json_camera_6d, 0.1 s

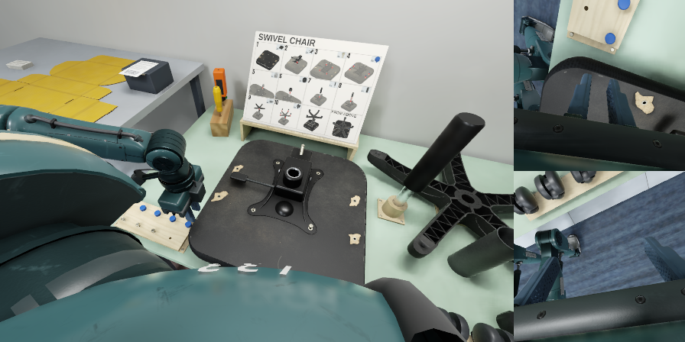R 485 298 184, -1 68 74, 85 39 -35, 110. L -161 103 538, 0 67 74, 23 -72 65, 22. Base. Head 32 48. Camera 587, 0 -67 -74
{"right": {"position": [0.485, 0.298, 0.184], "rotation": [0.526, -0.624, 0.578, 0.851, 0.391, -0.352], "gripper": 0.110}, "left": {"position": [-0.161, 0.103, 0.538], "rotation": [-0.974, -0.166, 0.155, 0.227, -0.723, 0.652], "gripper": 0.022}, "base": [0.000, 0.000, 0.000], "head": [0.552, 0.837]}

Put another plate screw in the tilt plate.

{"right": {"position": [0.485, 0.298, 0.184], "rotation": [0.526, -0.624, 0.578, 0.851, 0.390, -0.352], "gripper": 0.110}, "left": {"position": [-0.216, 0.107, 0.546], "rotation": [-0.976, -0.166, 0.143, 0.219, -0.723, 0.655], "gripper": 0.022}, "base": [0.000, 0.000, 0.000], "head": [0.552, 0.837]}
